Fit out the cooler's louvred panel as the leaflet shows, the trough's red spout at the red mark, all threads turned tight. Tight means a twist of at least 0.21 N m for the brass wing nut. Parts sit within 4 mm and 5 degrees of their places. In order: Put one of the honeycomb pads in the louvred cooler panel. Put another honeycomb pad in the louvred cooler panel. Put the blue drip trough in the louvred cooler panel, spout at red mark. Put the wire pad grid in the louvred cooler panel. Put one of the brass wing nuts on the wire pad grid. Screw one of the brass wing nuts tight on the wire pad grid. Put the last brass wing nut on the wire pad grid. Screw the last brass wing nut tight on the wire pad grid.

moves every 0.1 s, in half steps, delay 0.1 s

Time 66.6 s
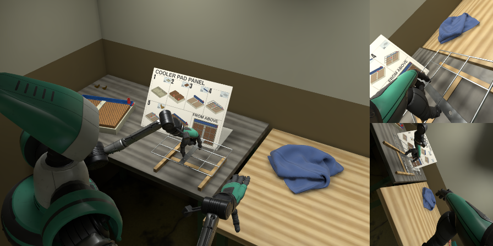C534 R544725460546586521510472595096t515467609i521627610m504628611r488628607l470622587e487719356 L507757571501600500419501441043t515489624i515405626m506456564r490459557l478459551e410745550

Lm500499499r499499499
hold
hold
L476496517500502500500
L450496534500504500500
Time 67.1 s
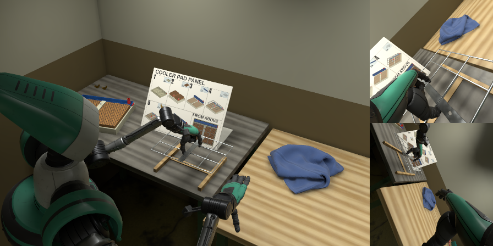C534 R544725460546586521510472595096t515467609i521627610m504628611r488628607l470622587e487719356 L507754571501600500419501441044t514488624i515405626m506455563r490458556l478458551e411744550

L427496551500506500500
L413496559500506500500
L409496564500506500500
L409496564500506500500
L409498564499506502500
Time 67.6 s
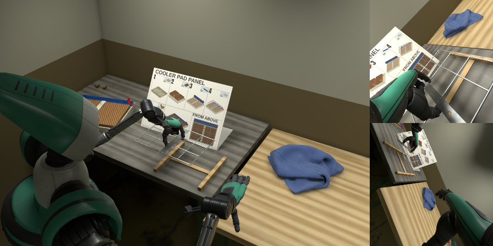C534 R544725460546586521510472595096t515467609i521627610m504628611r488628607l470622587e487719356 L486753586501600500416501445043t514488624i515405626m506455563r490458556l478458551e394744554

L411498564500506500500
L410498566500504500500
L410496566
L411496564499502502500
L413498565
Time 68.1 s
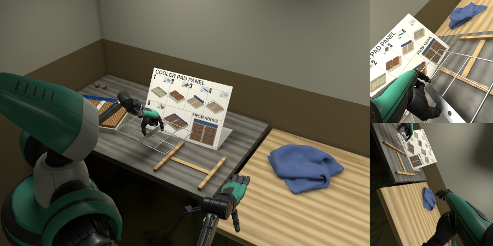C534 R544725460546586521510472595096t515467609i521627610m504628611r488628607l470622587e487719356 L462753603502600500414501448043t514488624i515405626m506455563r490458556l478458551e375741555

L412498567500502500500
L412496567500500500500
L412496567500498500500
L414496568499496502500
L413496570499494502500
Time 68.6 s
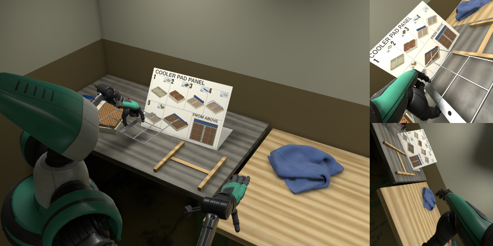C534 R544725460546586521510472595096t515467609i521627610m504628611r488628607l470622587e487719356 L438753621502600500414502449043t514488624i515405626m506455563r490458556l478458551e367739553

L413496570500492500500
L411498569500488500500
L412498567500486500500
L414498568500484500500
L414500568500484500500
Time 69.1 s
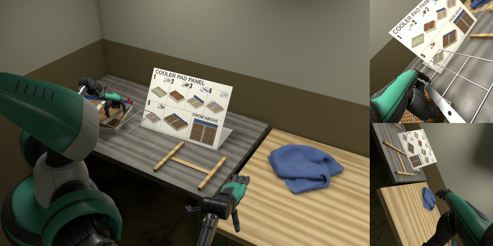C534 R544725460546586521510472595096t515467609i521627610m504628611r488628607l470622587e487719356 L415753640502600499420501440043t514488624i515405626m506455563r490458556l478458551e364734556

L413502570501482503500
L413502570501480503500
L414500572502478501500t503482498r500499499
L417500571502476501500
L432500560501478503500
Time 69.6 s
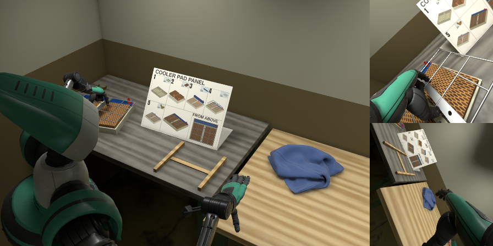C534 R544725460546586521510472595096t515467609i521627610m504628611r488628607l470622587e487719356 L392755659503600499431501427044t515488624i515405626m506455563r490457556l478458551e363725562

L450498545501484503500
L475496527502490501500
Lt500482498i501516501
hold
hold
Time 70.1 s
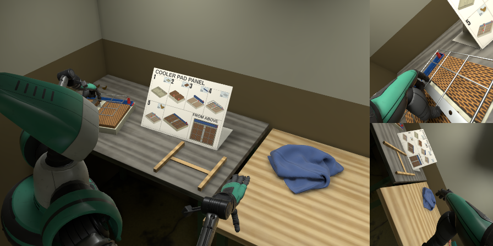C534 R544725460546586521510472595096t515467609i521627610m504628611r488628607l470622587e487719356 L383755667503600499439501421043t515488624i515406626m506455563r490457556l478458551e365716568

L505508498501502503500
L508520495502504505500
L507524494
L503518497
L501510498
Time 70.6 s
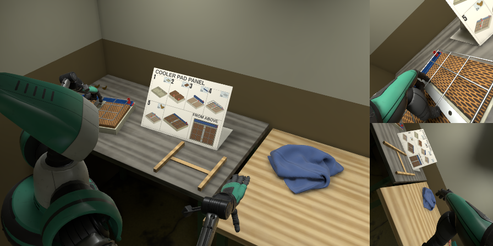C534 R544725460546586521510472595096t515467609i521627610m504628611r488628607l470622587e487719356 L384760666500600500438500422043t515488624i515406626m506455563r490457556l478458551e365719567

L500502500
hold
hold
hold
hold
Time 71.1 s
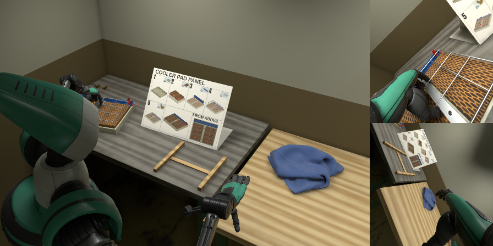C534 R544725460546586521510472595096t515467609i521627610m504628611r488628607l470622587e487719356 L384761666500600500438500422043t515488624i515406626m506455563r490457556l478458551e366719567

hold
L498496499
hold
hold
hold
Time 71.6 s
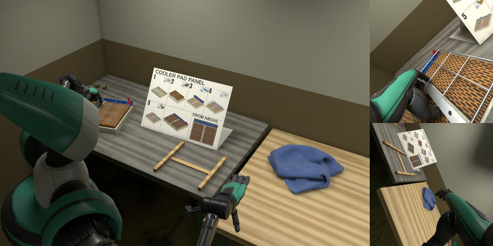C534 R544725460546586521510472595096t515467609i521627610m504628611r488628607l470622587e487719356 L384761666500600500438500422043t515488624i515406626m506455563r490457556l478458551e366719567

hold
L501498498498500499500
L501500498499500497500
L501500498499500497500
hold
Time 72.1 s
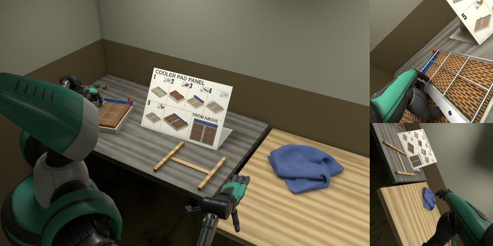C534 R544725460546586521510472595096t515467609i521627610m504628611r488628607l470622587e487719356 L384761666501600499438500422043t515488624i515406626m506455563r490457556l478458551e366719567

L500498500499498497500
L500502500
L500504500500500500500
L499506497
L498506499
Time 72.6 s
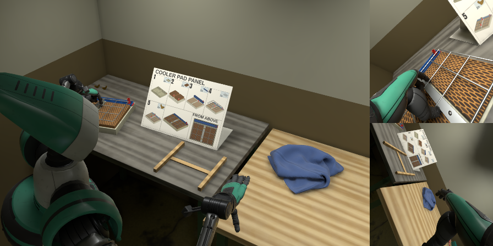C534 R544725460546586521510472595096t515467609i521627610m504628611r488628607l470622587e487719356 L384762666502600498438500421043t515488624i515406626m506455563r490457556l478458551e366719567

hold
hold
L501496498
hold
hold
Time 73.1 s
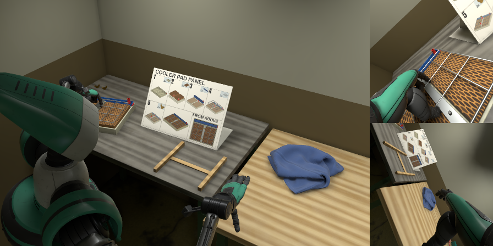C534 R544725460546586521510472595096t515467609i521627610m504628611r488628607l470622587e487719356 L384763666502600498438500421043t515488624i515405626m506455563r490457556l478458551e366719567

L500498500500506500500t501487499i500512501
L498498499500510500500t500496500i500504501
L498496499500508500500t500501500i500499500
Lt499501500
L501494498t499502500i501499501
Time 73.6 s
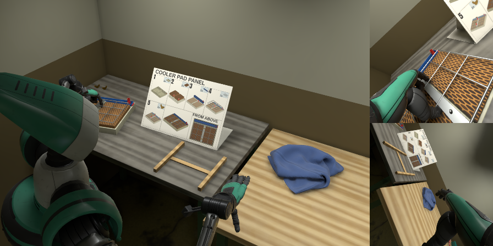C534 R544725460546586521510472595096t515467609i521627610m504628611r488628607l470622587e487719356 L384763666502600498434500425046t516490624i515403626m506455563r490457556l478458551e367718568

L500490500t499502500i501499501
L500482500t499508500i500495499m500501503r500502502l500501502
L500470500t500512500m500502507r500501504l501502503
L501454498t500511500m500502507r500503505l501502506
L501442498i500499500m500501507r500501506l500500504
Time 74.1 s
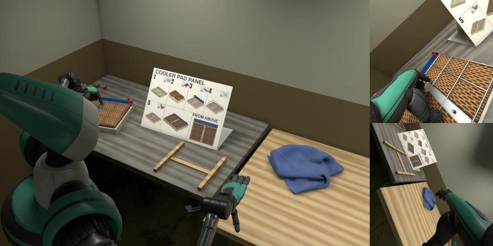C534 R544725460546586521510472595096t515467609i521627610m504628611r488628607l470622587e487719356 L384757666502600498434500425058t515502624i515401626m506457569r490459559l479460554e366716568

L499438497t500502500i500500499m500500505r500500504l500500503
L498444499i500502500r500499503l500500502
L500466500m500499502r500500502
Lr500500502l500500501
Ll500500501
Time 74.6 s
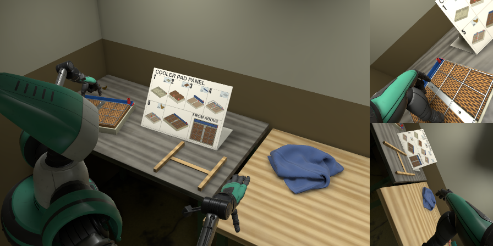C534 R544725460546586521510472595096t515467609i521627610m504628611r488628607l470622587e487719356 L384746666502600498434500425060t515504624i515402626m506457574r490460564l478460558e365712569

Lr500500501
hold
Ll501501501
hold
Lt500502500i500497499
Lt500505500i500494499
Lt500507499i500493498
Lt500506499i500495499
hold
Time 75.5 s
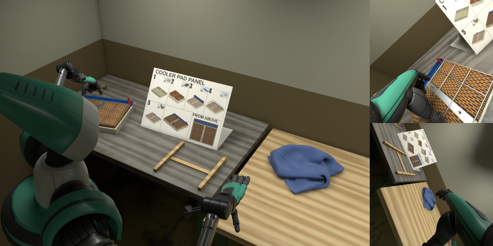C534 R544725460546586521510472595096t515467609i521627610m504628611r488628607l470622587e487719356 L384746666502600498434500425069t515510624i515397625m506456574r490460566l479461560e365712569

hold
hold
hold
L515480501516502504500t500493501i500503501
L533464502531504508500t501487501i500508501
L556464489546508513500t501485500i500512501
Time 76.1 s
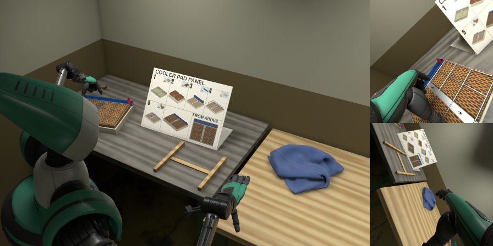C534 R544725460546586521510472595096t515467609i521627610m504628611r488628607l470622587e487719356 L386743667500600506433504426066t515508624i515398625m506456574r490460566l479461560e364717567

L573470479553512514500t500488495i500510500
L570476469548512508500t500489488
L557480468535508503500t500489484i500507490e490550460
L531490480517504500500t500490487i500511483
L512498492t500494493i501510483
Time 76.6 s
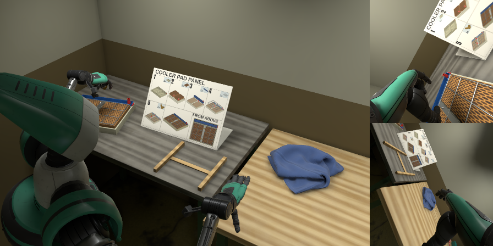C534 R544725460546586521510472595096t515467609i521627610m504628611r488628607l470622587e487719356 L400736662494591542427525436039t516488613i515412624m506456574r490460566l479461560e362732557

Lt500496498i501509491
L500500500500502500500t501495499i501503497
Li501505500
L500498500t500499499i500502499
Lt500497500i500505499m500500498r500500498l500500498
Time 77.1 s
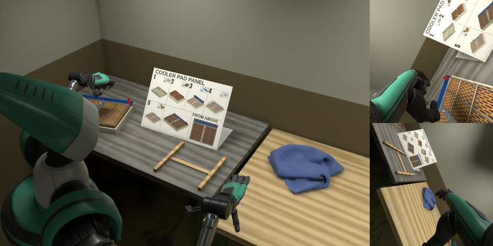C534 R544725460546586521510472595096t515467609i521627610m504628611r488628607l470622587e487719356 L402735662494590544426526438024t516479606i517425608m506456574r490460566l479461560e361733556

Lt500499500i500501500m499500500r500500501l500499500
L499500502i500503500m500500499r500500499l500500499
L501502503i500499500m500500501r500500501l500500501
Li500499500
L500500500
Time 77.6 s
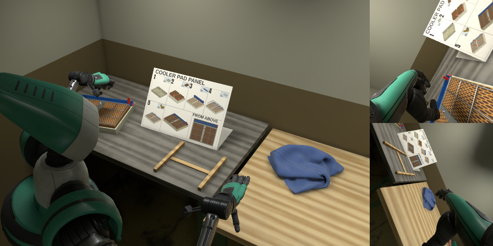C534 R544725460546586521510472595096t515467609i521627610m504628611r488628607l470622587e487719356 L402736662495590544426526438020t516478606i517429607m506456574r490460565l479461559e361733556

hold
hold
B501502500
B503509501
B505519502
B508530503
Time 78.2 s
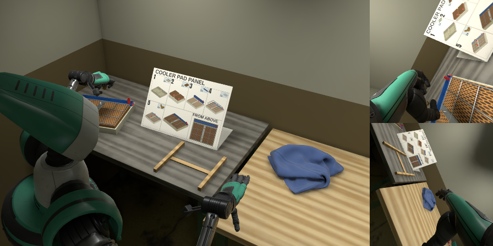C534 R544725462546586521510471595096t515467609i521627610m504628611r488628607l470622587e487718357 L401735663494589544426526438021t516478606i517428607m506456574r490460566l478461559e361733558

B511539504
B513547505
B514554506
B516560507
B517563507
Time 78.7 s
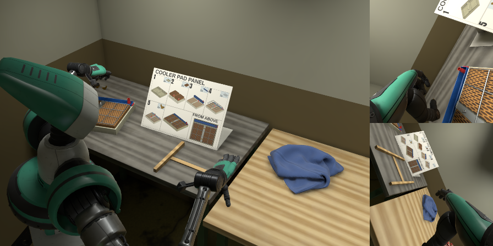C534 R538725489546586522508471596096t515467609i521627610m504628611r488628607l470622587e484718381 L392735688494590544428526436021t516478606i517428607m506456574r490460566l478461559e355733579

B518566507
B518567507
B518565507
B517562506
B516558506
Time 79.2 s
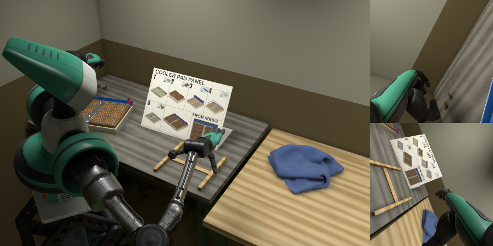C534 R530725529545586523506472596096t515467609i521627610m504628611r488628607l470622587e478719418 L379736724493590543429526434021t516478606i517428607m506456574r490460566l478461559e344733613

B514552506
B512544505
B510535504
B507526503
B504516501
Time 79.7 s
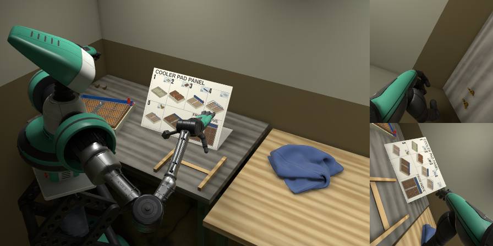C534 R523725556545586523504472596096t515467609i521627610m504628611r488628607l470622587e474719446 L369736748492590543431526433021t516478606i517428607m506456574r490460566l478461559e336733638

hold
hold
hold
hold
hold
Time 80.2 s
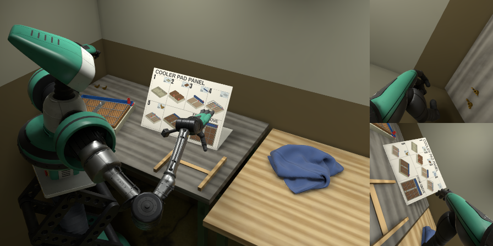C534 R523725557545586524504471596096t515467609i521627610m504628611r488628607l470622587e473718450 L368735750492590544431526433021t516478606i517428607m506456574r490460566l478461559e334733642

hold
hold
hold
L501514498501488492500
L502532501500474483500
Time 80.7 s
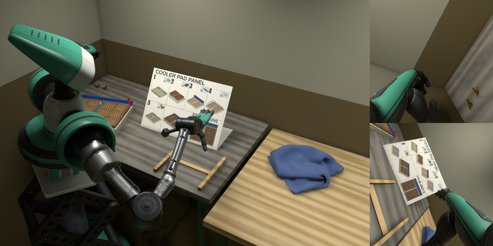C534 R523725557545586524504472596096t515467609i521627610m504628611r488628607l470622587e473718450 L368736750492590544431527432021t516478606i517428607m506456574r490460566l478461559e335733642

L501544503497460475500
L499546504493450469500
L500546504490444470500
L500542506485442473500
L499544508479442477500
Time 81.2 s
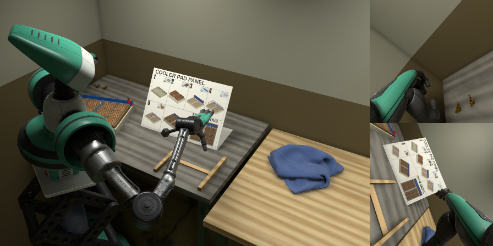C534 R523725557545586524504472596096t515467609i521627610m504628611r488628607l470622587e473719450 L368748750498594535473533410021t516478606i517428607m506456574r490460566l478461559e341742637

L500546511475444482500
L499548513468446488500
L499546513465450491500
L498544510470462495500
L496536509477474500500
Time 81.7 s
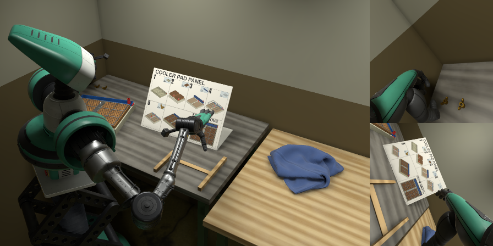C534 R523725557545586524504472596096t515467609i521627610m504628611r488628607l470622587e473718450 L369761752501600508523508403021t516478606i517428607m506456574r490460566l478461559e355740644

L498520506487486501500
hold
hold
hold
L505516493500504500500
L508532490
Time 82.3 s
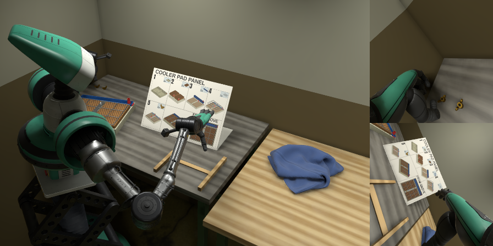C534 R523725557545586524504472596096t515467609i521627610m504628611r488628607l470622587e473718450 L369765753500600500531500405021t516478606i517428607m506456574r490460566l478461559e358736649

L505542491500504500500
L501542498
L500544500
L502540501
L500530500
